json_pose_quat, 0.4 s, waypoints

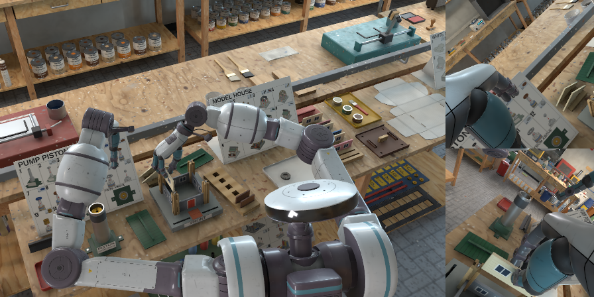R 639 357 200, -1 10 -99, -36 93 10, 1, tips 22 47 153, 33 69 155, 9 68 155. L 661 541 304, 0 0 -100, -100 0 0, 119, tips 22 14 152, 30 -130 154, 6 -130 154. Camera -663 388 1449, 74 -14 -66, -16 -99 3
{"right": {"position": [0.639, 0.357, 0.200], "rotation": [0.002, -0.184, 0.982, 0.050], "gripper": 0.001, "thumb": [0.022, 0.047, 0.153], "index": [0.033, 0.069, 0.155], "middle": [0.009, 0.068, 0.155]}, "left": {"position": [0.661, 0.541, 0.304], "rotation": [0.000, -0.707, 0.707, 0.000], "gripper": 0.119, "thumb": [0.022, 0.014, 0.152], "index": [0.030, -0.130, 0.154], "middle": [0.006, -0.130, 0.154]}}

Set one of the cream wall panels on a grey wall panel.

{"right": {"position": [0.638, 0.357, 0.193], "rotation": [-0.001, -0.182, 0.982, 0.048], "gripper": 0.000, "thumb": [0.024, 0.059, 0.149], "index": [0.032, 0.062, 0.152], "middle": [0.009, 0.062, 0.152]}, "left": {"position": [0.661, 0.540, 0.304]}}
